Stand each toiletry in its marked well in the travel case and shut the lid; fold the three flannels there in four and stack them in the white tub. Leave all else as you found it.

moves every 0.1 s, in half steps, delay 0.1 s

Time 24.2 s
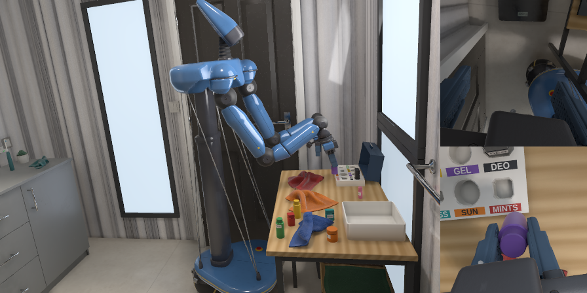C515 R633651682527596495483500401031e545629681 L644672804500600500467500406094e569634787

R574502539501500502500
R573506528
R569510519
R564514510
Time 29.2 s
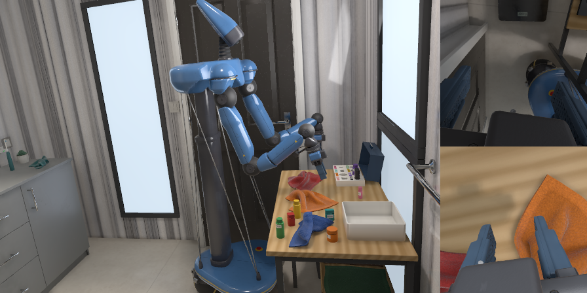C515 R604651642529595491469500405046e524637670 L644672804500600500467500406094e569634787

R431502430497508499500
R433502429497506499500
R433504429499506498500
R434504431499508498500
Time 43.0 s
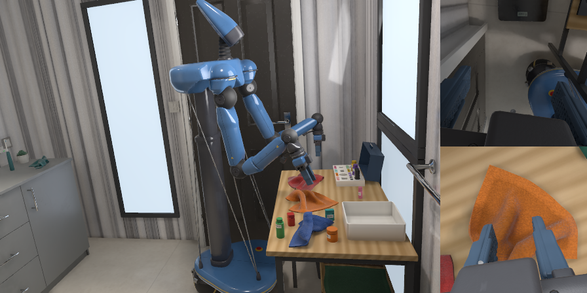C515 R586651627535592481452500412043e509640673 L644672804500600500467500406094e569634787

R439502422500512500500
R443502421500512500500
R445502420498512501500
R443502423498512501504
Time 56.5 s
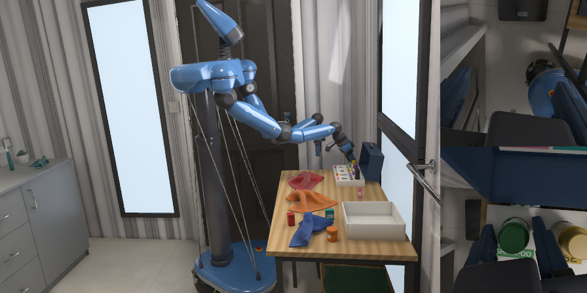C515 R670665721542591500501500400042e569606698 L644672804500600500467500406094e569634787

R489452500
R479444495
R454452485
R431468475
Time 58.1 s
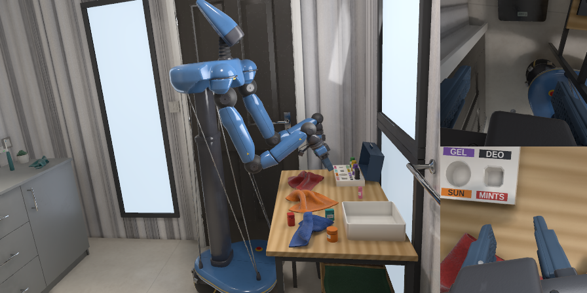C515 R621653672542591501502500400045e527637677 L644672804500600500467500406094e569634787

R436506415
R438506414
R438506414
R436506415
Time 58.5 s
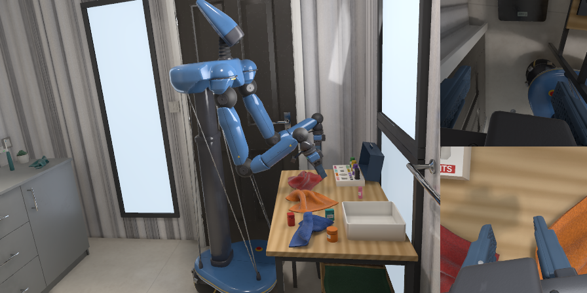C515 R606654653542591501502500400045e516639674 L644672804500600500467500406094e569634787

R436504415
R439504416500498500503
R438506414
R438506414
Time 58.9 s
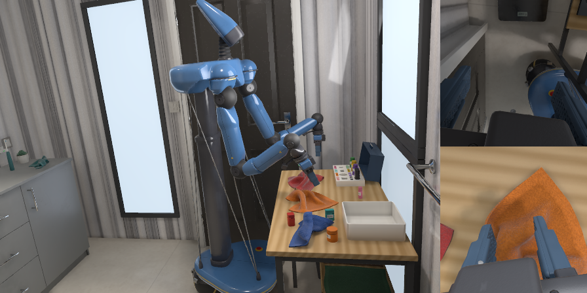C515 R592655635543590502503501400045e509640673 L644672804500600500467500406094e569634787

R438504414
R438504414
R436504415499500503500
R436506415
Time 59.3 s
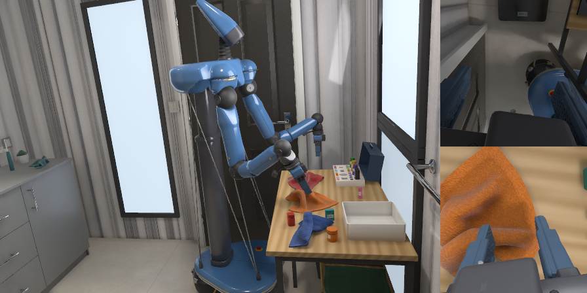C515 R578656615543590502503501400048e508640670 L644672804500600500467500406094e569634787

R439506416
R439506416
R440510418
R442514425
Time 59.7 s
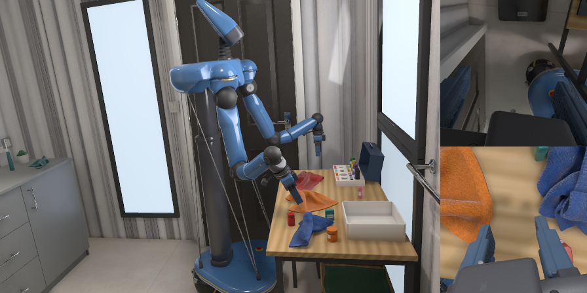C515 R564658597542591502503501400048e508639662 L644672804500600500467500406094e569634787

R455514442
R471510462
R485504482
hold
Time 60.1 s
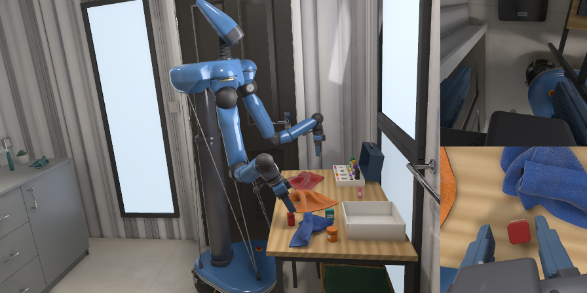C515 R555660586542591502503500400048e507637655 L644672804500600500467500406094e569634787

hold
hold
hold
hold
R500508500
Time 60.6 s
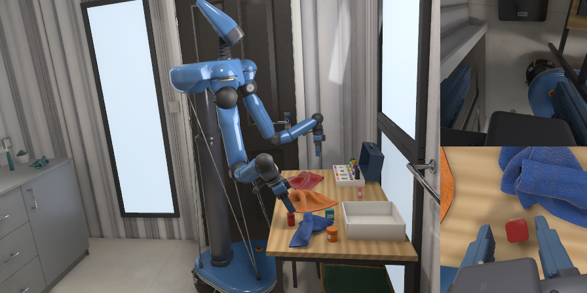C515 R555660585542591501503500400048e507637655 L644672804500600500467500406094e569634787

R500518500
R501530502
R501536502
R500530500
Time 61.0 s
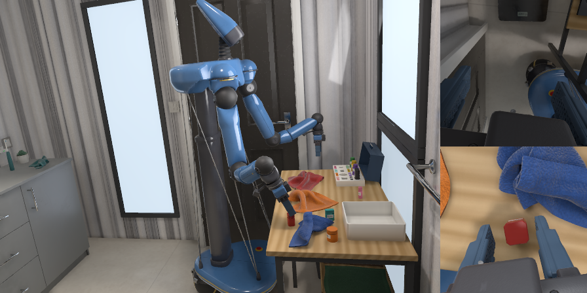C515 R555664585542591501503500400048e507638656 L644672804500600500467500406094e569634787

R500520500
R500510500
hold
hold
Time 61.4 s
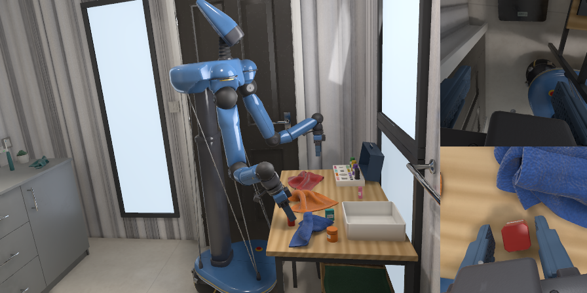C515 R555669586542591502503500400048e507638658 L644672804500600500467500406094e569634787

R500500500500500500497
hold
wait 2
R498498501500500500497
hold
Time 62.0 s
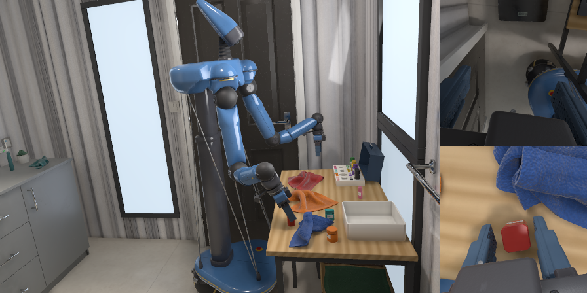C515 R555669586542591502503500400042e507638658 L644672804500600500467500406094e569634787

R500500500500500500497
hold
R500500500500500500497
hold
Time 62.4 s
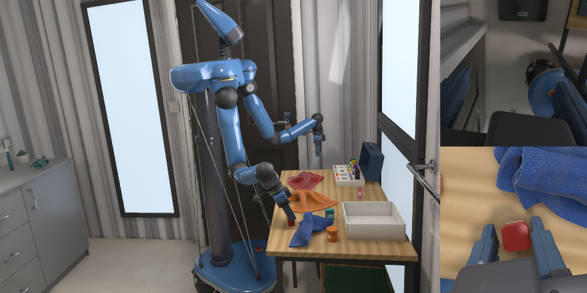C515 R555669586542591502503500400036e507638658 L644672804500600500467500406094e569634787

R500498500500500500497
hold
R499500498500500500497
hold
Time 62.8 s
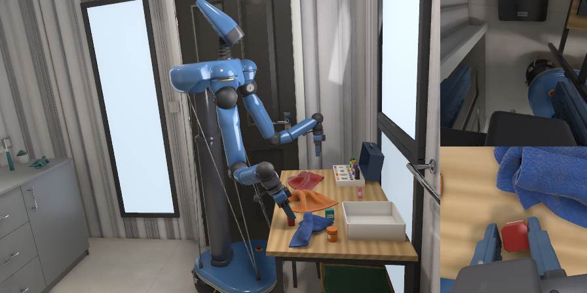C515 R555669586542591502503500400030e507638658 L644672804500600500467500406094e569634787

R500500500500500500497
hold
R500498500500500500497
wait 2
R498500501500500500497
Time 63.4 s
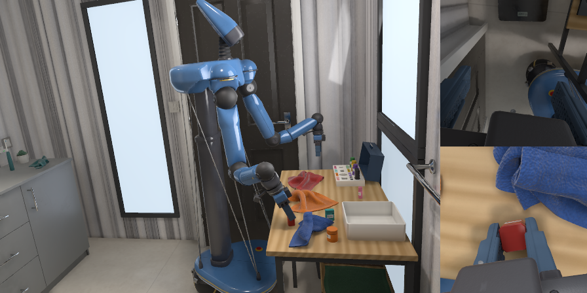C515 R555669585542591502503500400027e507638657 L644672804500600500467500406094e569634787

hold
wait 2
R500488500
R503474501
R508458510
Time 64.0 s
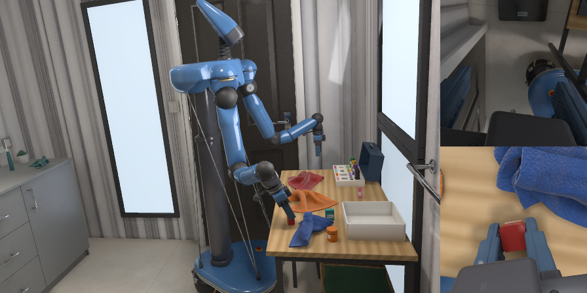C515 R555667585542591502503500400027e507638657 L644672804500600500467500406094e569634787

R517448523
R532446539
R544452554
R552466564500502500500
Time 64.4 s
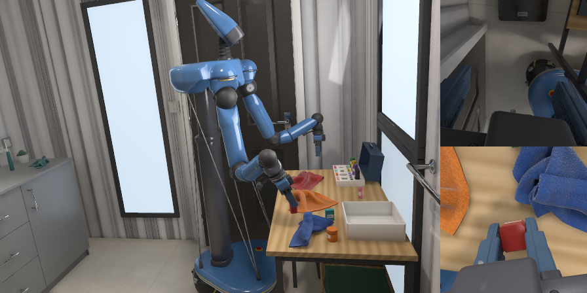C515 R560656592541591501503500400027e508638657 L644672804500600500467500406094e569634787

R557480566499504498500
R559492568499506498500
R560498569502508499500
R561500571502508499500
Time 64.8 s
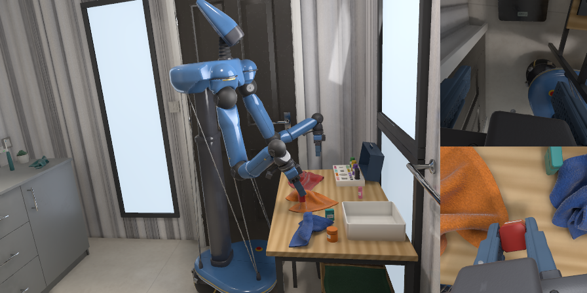C515 R573653607542591499499499400027e509639664 L644672804500600500467500406094e569634787

R560500569500506500500
R560500569500506500500
R562500569501508497500
R561498571501508497500
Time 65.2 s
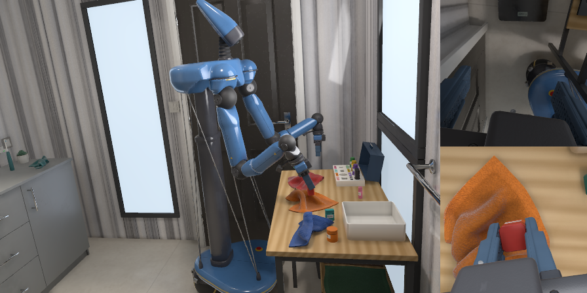C515 R587653623541591497493500400027e510640669 L644672804500600500467500406094e569634787

R561498571500506500500
R562498569500506500500
R562500569502506499500
R560500569502508499500
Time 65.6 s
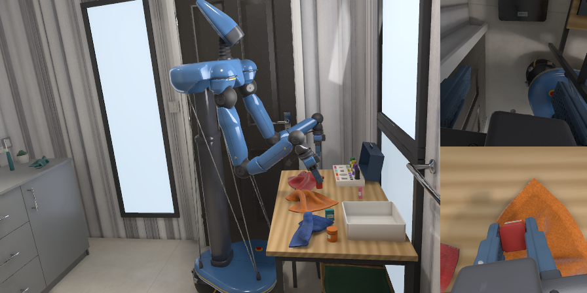C515 R601653638541591494487500401027e514639671 L644672804500600500467500406094e569634787

R560498569499508498500
R561500571499506498500
R561500571502506499500
R560498569502506499500
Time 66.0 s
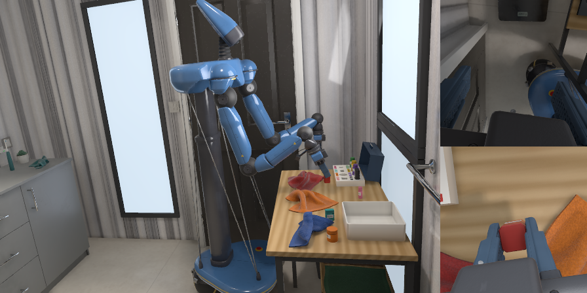C515 R615653654541591492482499402027e521638673 L644672804500600500467500406094e569634787

R560498569500506500500
R559502568500506500500
R560504563502506499500
R559508555
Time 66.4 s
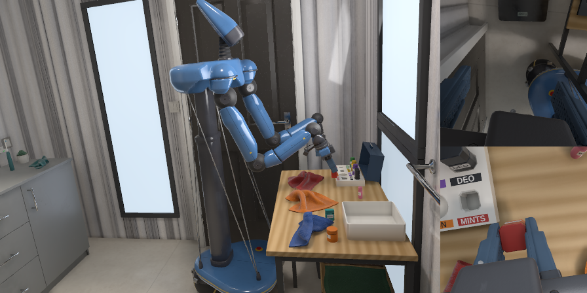C515 R629654669540591490477500403027e531635677 L644672804500600500467500406094e569634787

R557512545
R552516536
R543518531
R529516521499500498500
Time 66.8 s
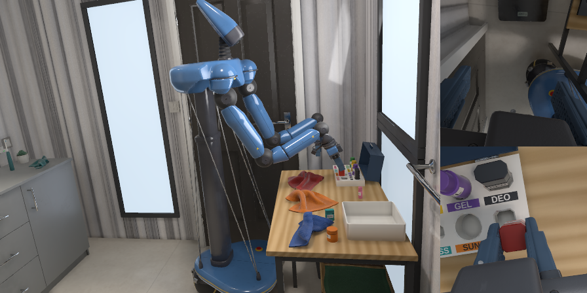C515 R641657679540591490476500403027e541631680 L644672804500600500467500406094e569634787

R515512511
R506506504
R500502500
hold
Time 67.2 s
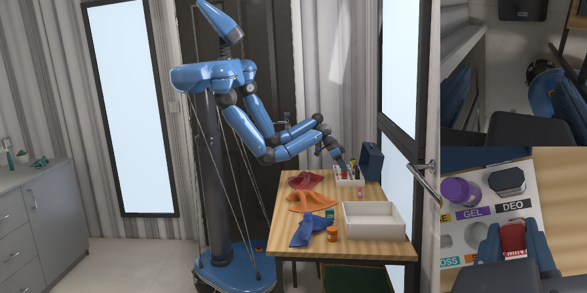C515 R644659681541591490476500403027e544629682 L644672804500600500467500406094e569634787

hold
R500504500
R500510500
R499518498
R497524499
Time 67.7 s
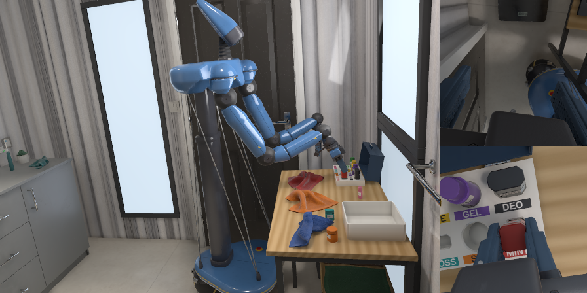C515 R644660681541591490476500403027e544629682 L644672804500600500467500406094e569634787

R498526501
R500524500
R500518500
R500514500
